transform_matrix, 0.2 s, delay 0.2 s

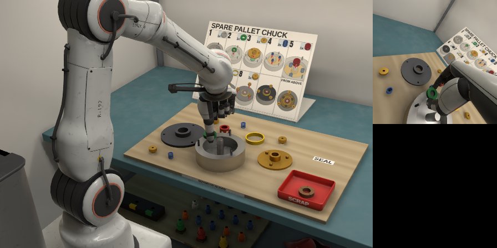R 586 17 74, 0 -1 -100, 87 49 0, 17, tips 21 39 177, 22 93 178, 9 62 93, -14 58 83, -30 57 75. Base. Camera -450 -595 776, 72 49 -49, 53 -85 -6
matrix: -0.493 0.870 0.000 0.586 0.870 0.493 -0.007 0.017 -0.006 -0.004 -1.000 0.074; gripper: 0.017; thumb: 0.021 0.039 0.177; index: 0.022 0.093 0.178; middle: 0.009 0.062 0.093; ring: -0.014 0.058 0.083; little: -0.030 0.057 0.075
base: 0.000 0.000 0.000

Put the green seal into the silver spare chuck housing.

matrix: -0.493 0.870 0.000 0.586 0.870 0.493 -0.007 0.017 -0.006 -0.004 -1.000 0.085; gripper: 0.002; thumb: 0.022 0.045 0.176; index: 0.023 0.088 0.177; middle: 0.009 0.063 0.092; ring: -0.015 0.060 0.081; little: -0.030 0.058 0.075
